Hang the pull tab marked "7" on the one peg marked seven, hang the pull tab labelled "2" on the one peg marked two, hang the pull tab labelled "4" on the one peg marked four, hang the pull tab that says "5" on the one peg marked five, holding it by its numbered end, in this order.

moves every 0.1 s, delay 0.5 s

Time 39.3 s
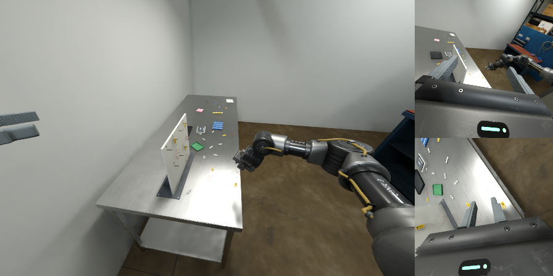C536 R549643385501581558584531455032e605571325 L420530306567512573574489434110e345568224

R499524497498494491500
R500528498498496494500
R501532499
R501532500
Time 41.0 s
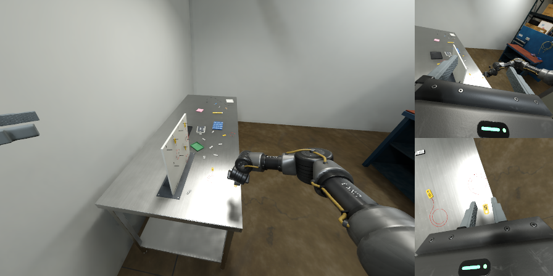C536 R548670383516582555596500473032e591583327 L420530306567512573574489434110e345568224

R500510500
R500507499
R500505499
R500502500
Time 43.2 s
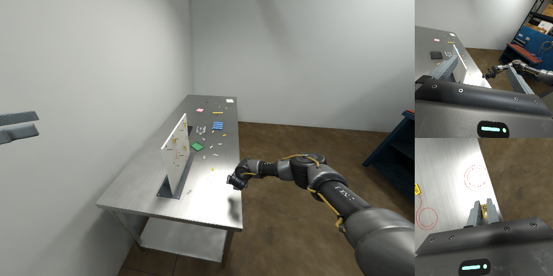C536 R548678383514582556597500475014e589587326 L420530306567512573574489434110e345568224

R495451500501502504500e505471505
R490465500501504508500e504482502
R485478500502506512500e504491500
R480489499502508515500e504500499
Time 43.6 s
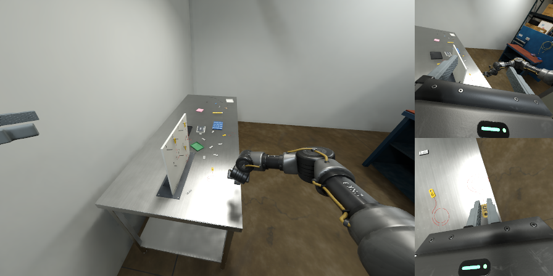C536 R548663383514582556597501475014e593579328 L420530306567512573574489434110e345568224

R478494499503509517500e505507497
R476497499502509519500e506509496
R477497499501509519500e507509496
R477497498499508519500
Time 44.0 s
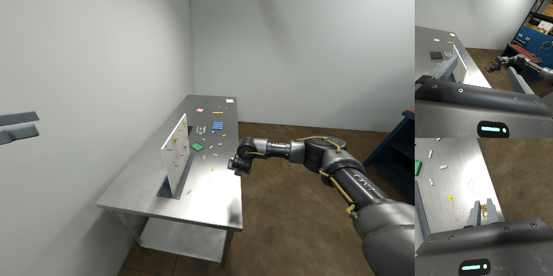C536 R544648383509582557595510471014e595571329 L420530306567512573574489434110e345568224

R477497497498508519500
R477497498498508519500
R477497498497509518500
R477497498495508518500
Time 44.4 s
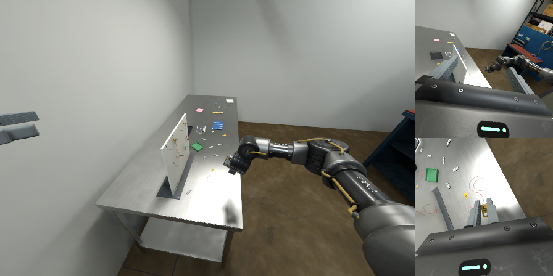C536 R535646383496581559585533460014e597574328 L420530306567512573574489434110e345568224

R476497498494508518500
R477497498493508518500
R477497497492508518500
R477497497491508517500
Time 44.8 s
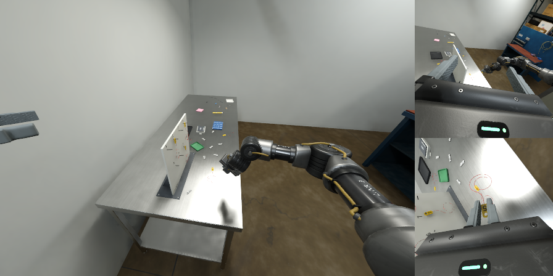C536 R526645382483580557569551449014e598577326 L420530306567512573574489434110e345568224

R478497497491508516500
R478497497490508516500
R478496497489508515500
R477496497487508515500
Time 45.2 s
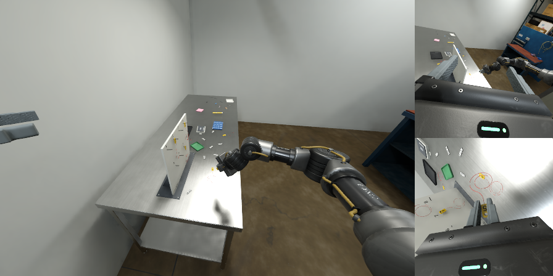C536 R517643381469580552549560437014e598581325 L420530306567512573574489434110e345568224

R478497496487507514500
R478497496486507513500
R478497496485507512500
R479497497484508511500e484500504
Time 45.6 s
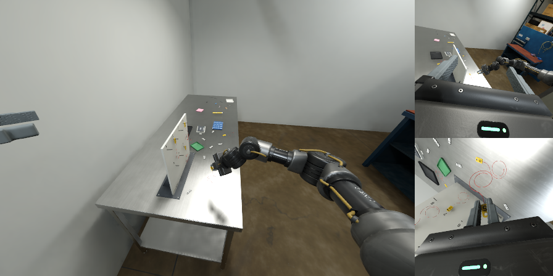C536 R508642380457578545528559424014e595585325 L420530306567512573574489434110e345568224

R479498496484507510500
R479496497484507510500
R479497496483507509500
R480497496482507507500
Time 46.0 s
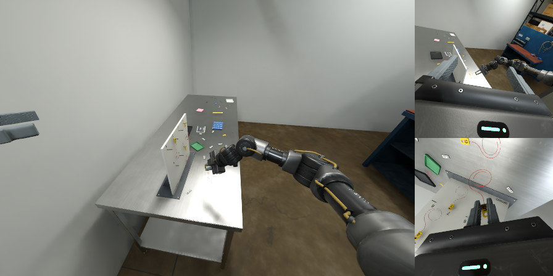C536 R499641378447578535510546412014e590587326 L420530306567512573574489434110e345568224

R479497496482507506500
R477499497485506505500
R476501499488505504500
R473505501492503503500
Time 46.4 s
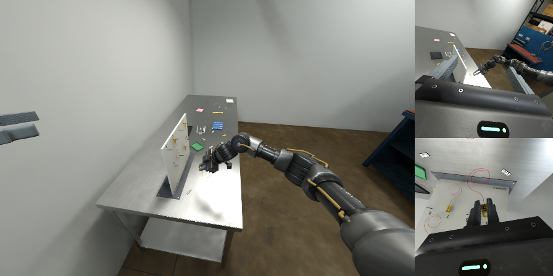C536 R491640377440577523496526403014e584588327 L420530306567512573574489434110e345568224

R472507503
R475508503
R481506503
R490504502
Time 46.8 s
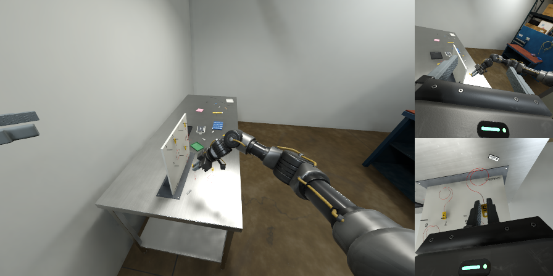C536 R482640376436576511487504401014e573587329 L420530306567512573574489434110e345568224

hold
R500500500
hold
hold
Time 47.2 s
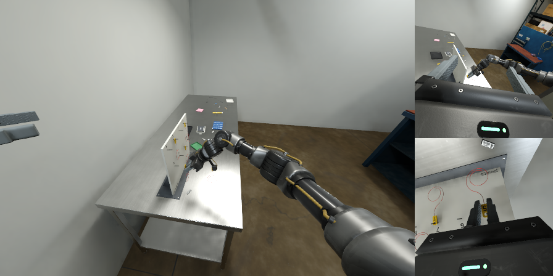C536 R472643377435575509486500401014e562587329 L420530306567512573574489434110e345568224

R496500500
R493500501499501500500
R490501502
R490501502
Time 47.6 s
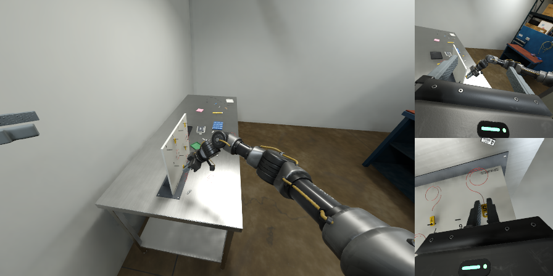C536 R471643377435575510486500401014e561587329 L420530306567512573574489434110e345568224

R489502502
R490501502
R491501502
R493501501
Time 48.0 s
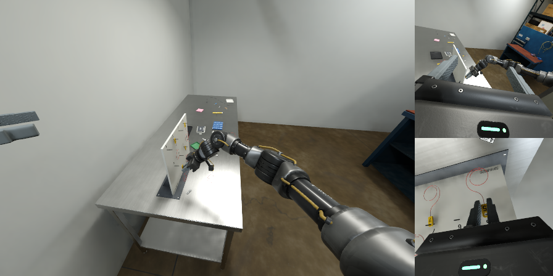C536 R469643377435576509485499401014e558586329 L420530306567512573574489434110e345568224

hold
hold
hold
R499500500
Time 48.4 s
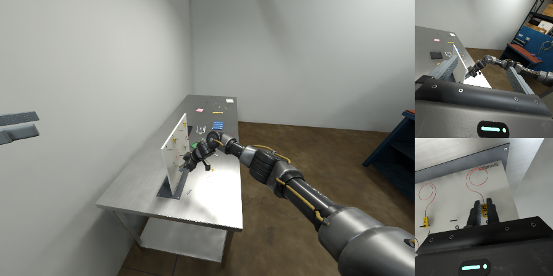C536 R465644378435576509485499401014e553585328 L420530306567512573574489434110e345568224

R497501501
R495501501
R496501501500500500518
R497501500
hold
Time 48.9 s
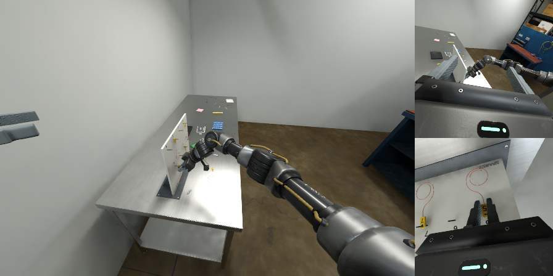C536 R464644378435576510485500401014e552585328 L420530306567512573574489434110e345568224

hold
hold
hold
hold
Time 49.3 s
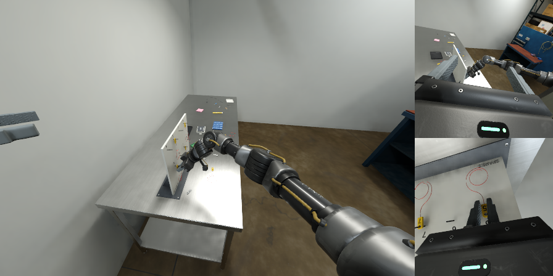C536 R462645379435576509485499401027e549584328 L420530306567512573574489434110e345568224

R507498499
R514497498
R525495497
R531494495
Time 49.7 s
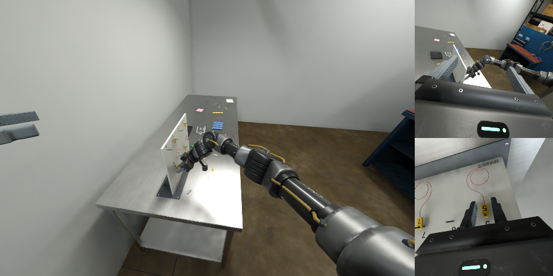C536 R462645379435576509485499401032e549584328 L420530306567512573574489434110e345568224

R537493494
R537492493
R533493494
R525494496
